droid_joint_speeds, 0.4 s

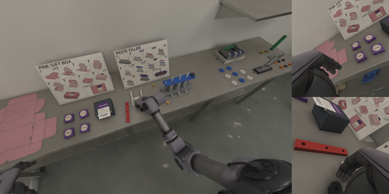R joints 13 -1 95 15 -75 -25, 541 -221 26, 0 0 -100, 90 43 0, 39, tips 15 20 124, 23 74 125, 5 74 125, -11 40 66, -27 38 60. L joints 2 39 134 31 -92 26, 443 359 216, 0 0 -100, -100 0 0, 96, tips 15 12 123, 26 -105 124, 5 -106 125, -16 -106 122, -40 -102 103. Torso joints 526. Base. Head -34 58. Camera 217 -39 776, 44 -30 -85, -56 -83 0

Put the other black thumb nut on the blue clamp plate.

[-0.01, 0.00, -0.04, 0.00, 0.05, -0.01, 0.75, 0.000, 0.012, 0.000, -0.001, -0.012, 0.000, 0.000, -0.016, 0.000, 0.000, 0.000, 0.000, 0.000, 0.000, 0.000, 0.00, 0.00, 0.00, 0.00, 0.00, 0.00, 0.00, 0.000, 0.000, 0.000, 0.000, 0.000, 0.000, 0.000, 0.000, 0.000, 0.000, 0.000, 0.000, 0.000, 0.000, 0.000, 0.000, 0.000, 0.000, 0.000, 0.00, 0.00]
